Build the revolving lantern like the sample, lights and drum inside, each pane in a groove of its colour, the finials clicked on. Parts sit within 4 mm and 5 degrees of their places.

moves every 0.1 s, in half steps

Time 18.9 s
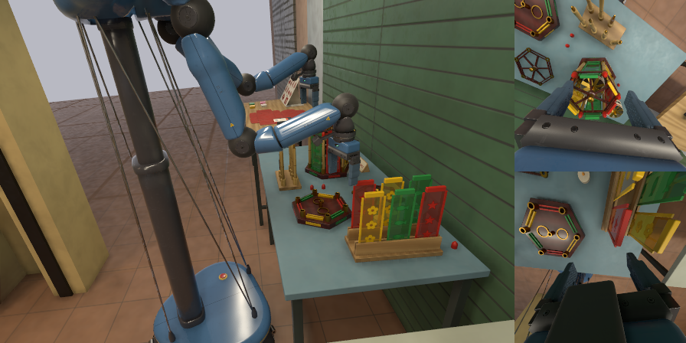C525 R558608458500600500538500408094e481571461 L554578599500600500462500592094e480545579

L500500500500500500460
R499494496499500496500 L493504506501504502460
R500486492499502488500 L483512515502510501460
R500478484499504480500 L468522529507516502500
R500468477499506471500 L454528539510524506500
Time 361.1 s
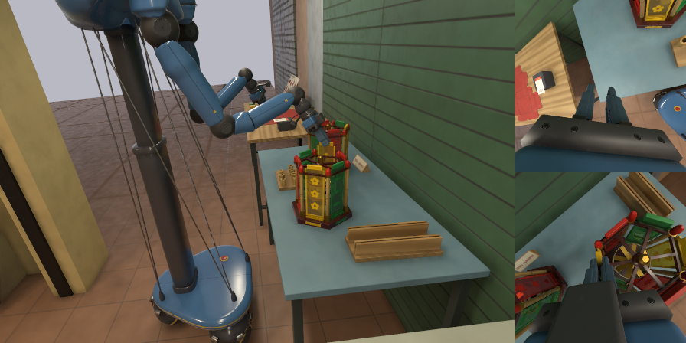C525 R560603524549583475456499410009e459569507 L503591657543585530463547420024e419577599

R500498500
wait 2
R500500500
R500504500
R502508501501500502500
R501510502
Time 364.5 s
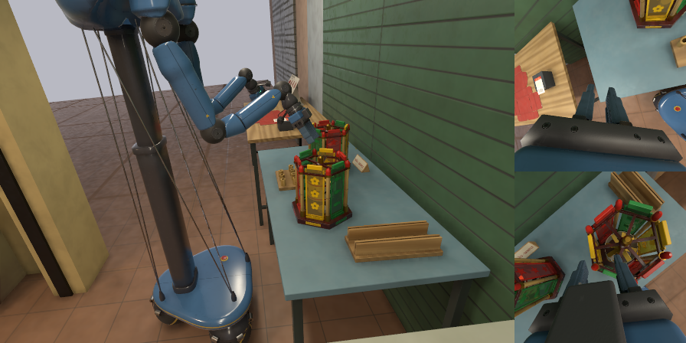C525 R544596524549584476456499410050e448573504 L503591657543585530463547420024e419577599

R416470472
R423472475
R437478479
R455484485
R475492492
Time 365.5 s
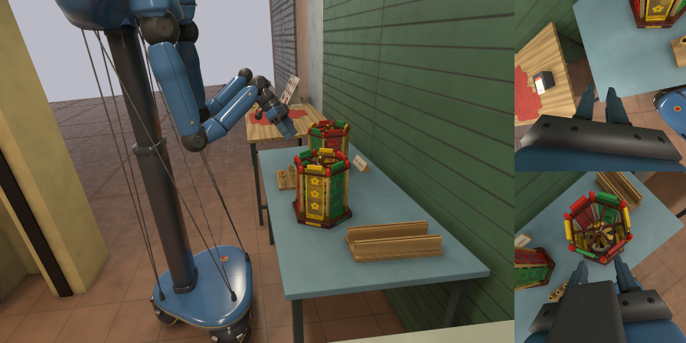C525 R524589518549584475456499410050e434576496 L503591657543585530463547420024e419577599

hold
hold
hold
hold
hold
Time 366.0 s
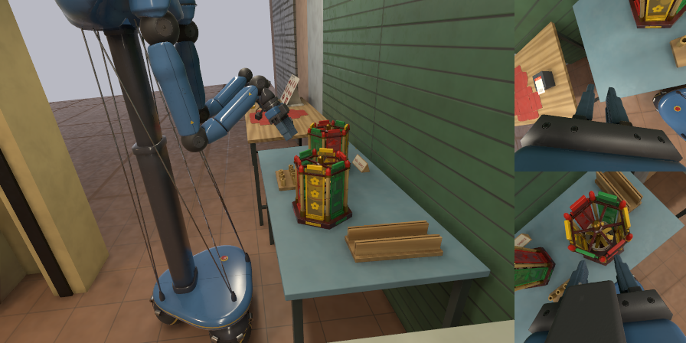C525 R524589518549584475456499410050e434576496 L503591657543585530463547420024e419577599

done
